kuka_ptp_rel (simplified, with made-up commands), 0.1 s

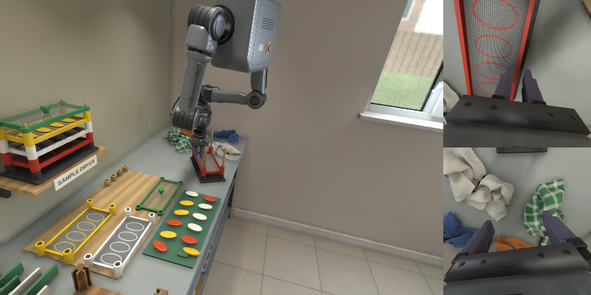R joints -13 2 -7 104 41 -91 1, 340 -260 983, 0 0 -100, 57 82 0, 94. L joints 5 11 -66 82 -33 -72 53, 198 -26 884, -1 0 -100, 69 72 0, 23. Torso joints 714. Base. Camera -461 1052 1546, 39 -81 -43, -87 -48 11

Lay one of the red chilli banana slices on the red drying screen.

L: PTP_REL {A1 -3.55, A2 1.27, A3 3.21, A4 5.79, A5 -1.54, A6 -3.67, A7 1.03}
